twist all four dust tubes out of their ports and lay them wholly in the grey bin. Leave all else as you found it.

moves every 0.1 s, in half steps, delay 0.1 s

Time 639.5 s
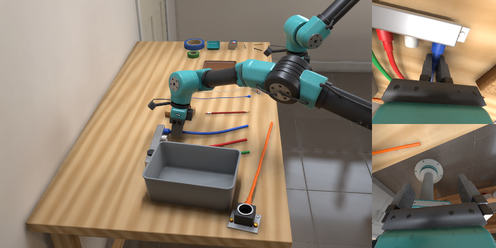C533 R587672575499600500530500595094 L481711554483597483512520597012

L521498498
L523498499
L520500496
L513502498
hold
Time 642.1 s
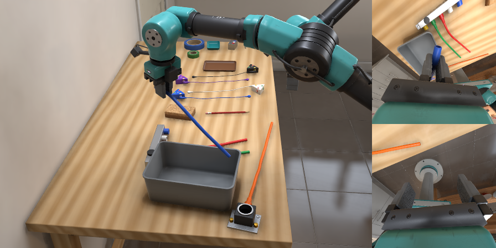C533 R587672575499600500530500595094 L474644508496599513577494564012

L481500450504510498500
L492502476501506499500
hold
hold
hold
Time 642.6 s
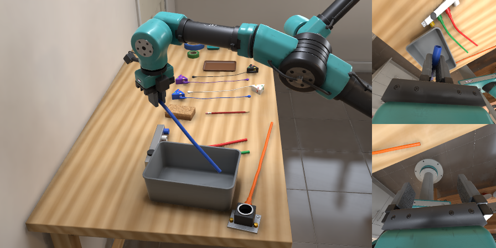C533 R587672575499600500530500595094 L470645499499599516581491558012

hold
hold
hold
hold
hold
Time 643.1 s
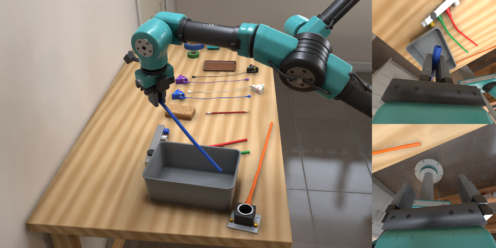C533 R587672575499600500530500595094 L470645500499599516581491558012

hold
hold
hold
hold
L500504500
L500526500503502494500
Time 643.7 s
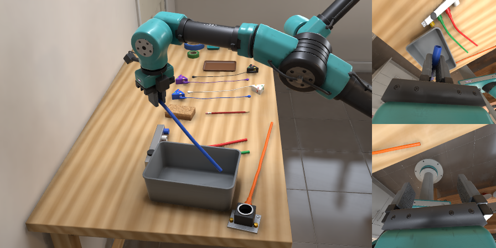C533 R587672575499600500530500595094 L470645500499599516581491558012

L503554500507504490500
L504578498511506485500
L507586498511508483500
L507594498511508483500
L507590498512506484500
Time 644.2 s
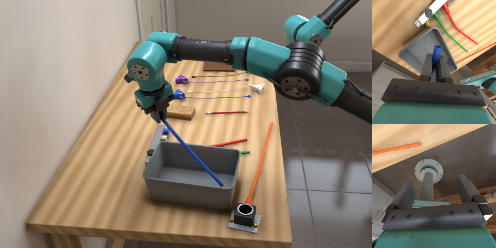C533 R587672575499600500530500595094 L472661499510597522582479554012

L511580500512494481500
L516566504512480481500
L516548506512468481500
L517532508511460483500
L519524506508458486500
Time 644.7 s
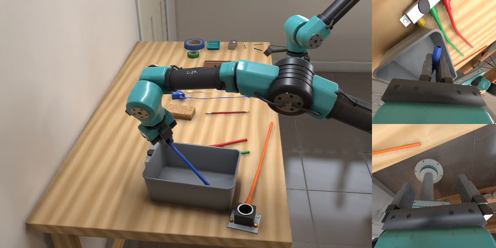C533 R587672575499600500530500595094 L475681500523591536570459559012

L517526505509458487500
L516528501514458491500
L515530498515458492500
L515530498517460494500
L514538497517462497500
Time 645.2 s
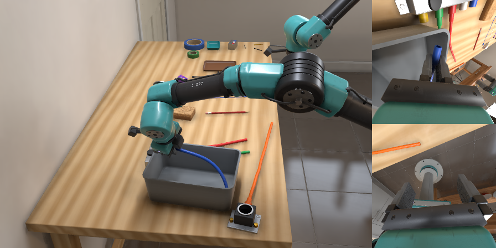C533 R587672575499600500530500595094 L480688501514583553536446576012

L508546497515470498500
L504554498514482499500
L500554500511490500500
L499542501508496500500
L500526500
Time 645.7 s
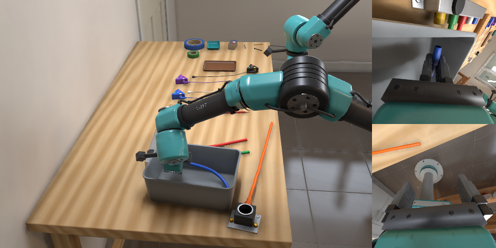C533 R587672575499600500530500595094 L482701501502575566517435574012

hold
hold
hold
L500500500500500500524
hold
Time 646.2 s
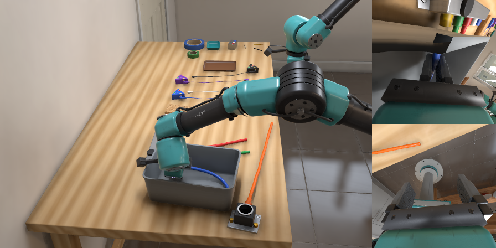C533 R587672575499600500530500595094 L482705501502574568517433573013

hold
hold
hold
hold
hold
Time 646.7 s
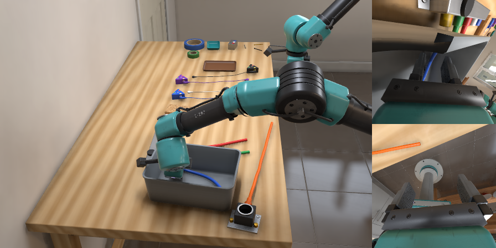C533 R587672575499600500530500595094 L482705501502574568517433573036

hold
hold
hold
hold
hold
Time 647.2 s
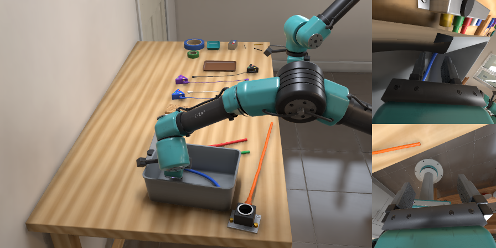C533 R587672575499600500530500595094 L482705501502574568517433573036

hold
hold
hold
hold
hold
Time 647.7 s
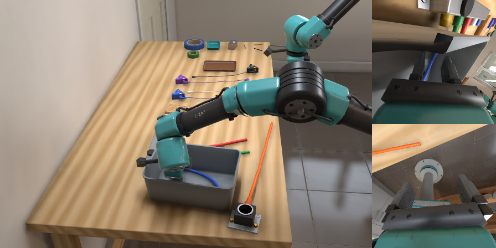C533 R587672575499600500530500595094 L482705501502574568517433573036

L501472499499500501500
L504444498496500502500
L506416503490498502500
L505408518485498502496
L501420552473496505500
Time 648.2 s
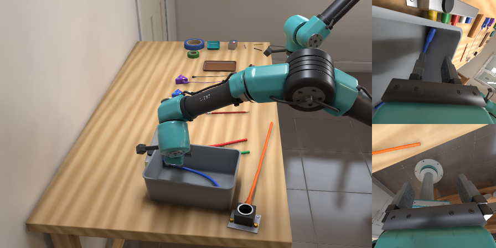C533 R587672575499600500530500595094 L483691501500577564517437576036

L493452584463494507494
L487480605458494507500
L484510608455494507500
L484544588456492509500
L485568563458492510494
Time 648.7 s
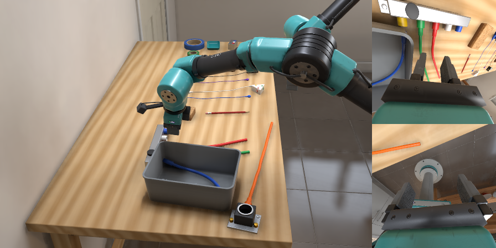C533 R587672575499600500530500595094 L480684525493594532516469594030

L489570533466496507500
L493556513479498505500
L496532502489498503500
hold
L500502500
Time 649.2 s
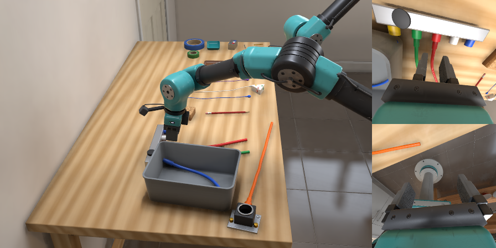C533 R587672575499600500530500595094 L478697531487599510514492599028

hold
hold
hold
L497518503
L494536503
L493544505
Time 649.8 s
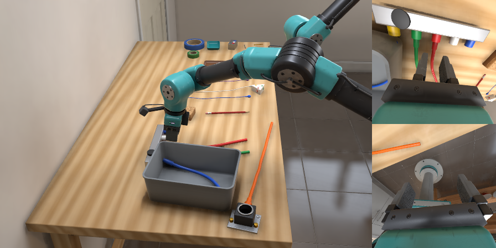C533 R587672575499600500530500595094 L478698531487599510514492599028

L493542505
L495542506
L495536506
L497522503
L500508500
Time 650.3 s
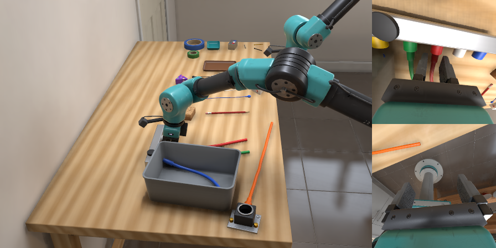C533 R587672575499600500530500595094 L476710533488599510514492599028

hold
L500500500500500500472
hold
hold
hold
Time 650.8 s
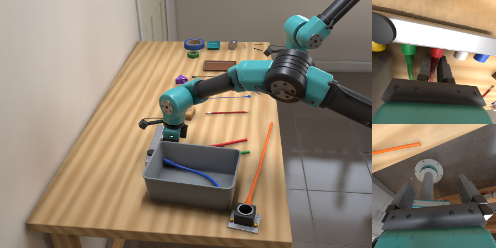C533 R587672575499600500530500595094 L476711533487599510514492599014

hold
hold
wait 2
L500500500485500502500
L500500500469500504500
L501500499465500506500
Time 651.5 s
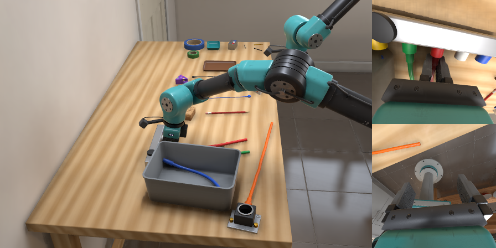C533 R587672575499600500530500595094 L476711532487599502513500599012

L501500499465502506500
L504498498463502504500
L507498498463500504500
L510498498463500504500
L511498500463500504500
